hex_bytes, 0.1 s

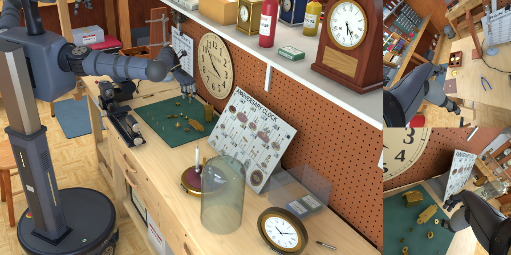R -11 929 1734, 4 100 -3, 78 -5 -62, 26, tips 14 26 124, 24 67 125, 6 67 125, -10 40 66, -21 39 59. L -581 654 2196, 0 100 0, -48 0 -88, 96, tips 15 12 123, 21 -106 124, 4 -106 125, -13 -107 122, -28 -104 102. Base. Camera 1111, 0 54 84, 100 0 0

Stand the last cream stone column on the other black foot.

8DF72D81B7FD7FE7D7BC4800800800800800800800800800800800800800800800800800800800800800000800800800800800800800800800800800800800800800800800800
